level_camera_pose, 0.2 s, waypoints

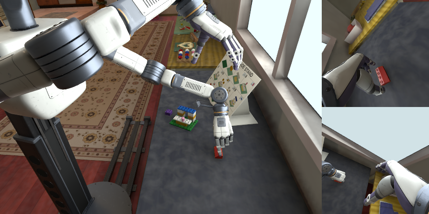R 139 244 572, 0 100 0, 95 0 -31, 96, tips 15 -12 123, 21 106 124, 4 106 125, -13 107 122, -28 104 102. L 219 687 676, 12 99 -2, 14 0 99, 53, tips 15 0 124, 15 -93 127, 6 -44 74, -10 -40 66, -21 -39 60. Base. Camera 734, -3 57 82, 100 6 0
R535561393500600500595500469096t500500500i500500500m500500500r500500500l500500500 L555672419512599498514500599053t500500500i500500500m500500500r500500500l500500500 B500500500

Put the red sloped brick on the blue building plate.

L555673418512599498514500599035t500490500i500504500m500500499r500500499l501500500
